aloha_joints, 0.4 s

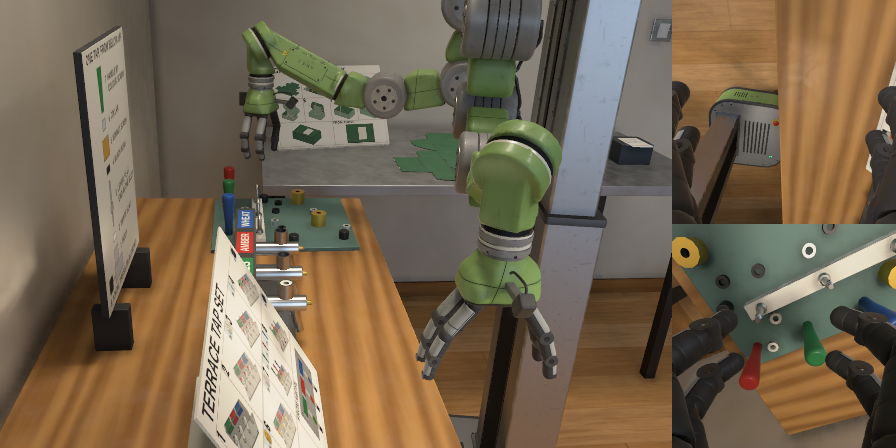R joints 6 -3 67 50 116 153 33, 531 -241 186, 0 0 -100, 22 98 0, 64, tips 18 -39 146, 18 40 147, -18 40 147, -18 -40 147. L joints 85 -21 84 51 117 151 -140, 115 596 189, 0 0 -100, 99 13 0, 126, tips 18 74 147, 18 -74 147, -18 -74 147, -18 74 147. Torso joints 763. Base. Camera 277 1280 648, 4 -92 -39, -100 -6 4
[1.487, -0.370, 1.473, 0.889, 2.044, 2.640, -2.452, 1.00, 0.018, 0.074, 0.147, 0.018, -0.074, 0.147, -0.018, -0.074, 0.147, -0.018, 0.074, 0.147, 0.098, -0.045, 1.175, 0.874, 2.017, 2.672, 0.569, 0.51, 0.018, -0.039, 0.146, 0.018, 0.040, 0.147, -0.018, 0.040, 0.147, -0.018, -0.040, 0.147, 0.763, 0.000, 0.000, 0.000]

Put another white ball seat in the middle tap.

[1.487, -0.371, 1.489, 0.879, 2.035, 2.651, -2.462, 1.00, 0.018, 0.074, 0.147, 0.018, -0.074, 0.147, -0.018, -0.074, 0.147, -0.018, 0.074, 0.147, 0.114, 0.250, 0.823, 0.876, 2.120, 2.542, 1.333, 0.23, 0.018, -0.023, 0.146, 0.018, 0.022, 0.146, -0.018, 0.022, 0.146, -0.018, -0.022, 0.146, 0.759, 0.000, 0.000, 0.000]
